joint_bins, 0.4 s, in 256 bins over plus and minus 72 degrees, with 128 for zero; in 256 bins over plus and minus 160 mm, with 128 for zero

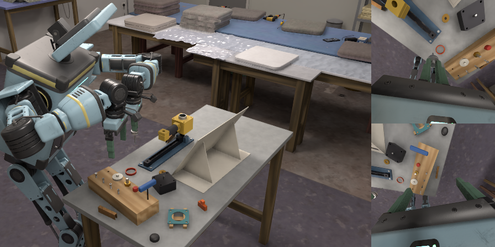R joints 132 62 -90 114 -74 102 -126, 419 -305 315, 0 0 -100, 0 -100 0, 110. L joints 111 16 -84 111 92 -95 98, 380 8 213, 1 0 -100, 5 -100 0, 12. Torso joints 451. Base. Camera 854 -1395 1042, -15 86 -48, 98 19 2

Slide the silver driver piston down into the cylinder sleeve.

128 128 128 128 128 128 128 255 131 150 131 125 131 125 103 16 128 128 128 128
